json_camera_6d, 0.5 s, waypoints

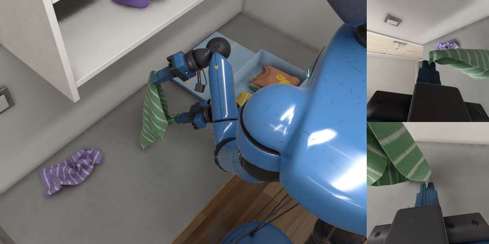R -18 -11 1530, -83 13 54, 28 -74 61, 2. L -88 -136 1260, -86 36 35, 45 26 85, 2. Base. Camera 1333, 1 -61 -79
{"right": {"position": [-0.018, -0.011, 1.530], "rotation": [-0.483, -0.661, -0.574, 0.284, -0.739, 0.611], "gripper": 0.002}, "left": {"position": [-0.088, -0.136, 1.260], "rotation": [-0.214, -0.896, 0.390, 0.454, 0.262, 0.852], "gripper": 0.002}, "base": [0.000, 0.000, 0.000]}

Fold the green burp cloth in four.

{"right": {"position": [0.011, -0.038, 1.519], "rotation": [-0.642, -0.473, -0.603, 0.029, -0.802, 0.597], "gripper": 0.000}, "left": {"position": [-0.090, -0.103, 1.257], "rotation": [0.001, -0.873, 0.488, 0.608, 0.388, 0.693], "gripper": 0.000}, "base": [0.000, 0.000, 0.000]}
